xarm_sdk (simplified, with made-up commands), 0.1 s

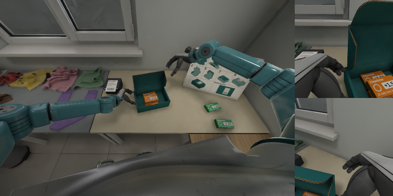R 563 -262 240, -6 58 -82, 98 -10 -14, 84, tips 15 -3 124, 21 96 125, 4 96 125. L 503 0 99, 4 -64 -76, -99 -11 4, 80, tips 15 0 124, 21 -94 126, 4 -94 125. Base. Head -13 56. Camera 115 -16 644, 55 -12 -83, -22 -98 0
right.set_servo_cartesian([563.2, -262.1, 240.0, -170.2, -34.1, 78.5])
right.set_gripper_position(744)
right.move_thumb(14.9, -2.7, 124.1)
right.move_index(21.2, 96.1, 125.2)
right.move_middle(3.8, 96.4, 125.0)
left.set_servo_cartesian([503.2, 0.0, 99.0, 177.2, -40.0, -81.7])
left.set_gripper_position(704)
left.move_thumb(15.0, 0.5, 124.2)
left.move_index(20.6, -94.1, 125.6)
left.move_middle(4.2, -93.9, 124.9)
base.move(0.0, 0.0, 0.0)
head.move(-12.6, 55.6)

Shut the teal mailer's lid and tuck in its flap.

right.set_servo_cartesian([559.5, -207.6, 249.2, -166.5, -31.5, 80.7])
right.set_gripper_position(746)
right.move_thumb(15.1, -3.3, 124.2)
right.move_index(21.2, 96.3, 125.2)
right.move_middle(3.8, 96.6, 125.0)
left.set_servo_cartesian([503.2, 0.1, 99.0, 177.2, -40.1, -81.7])
left.set_gripper_position(708)
left.move_index(20.6, -94.0, 125.1)
left.move_middle(4.3, -94.0, 124.6)
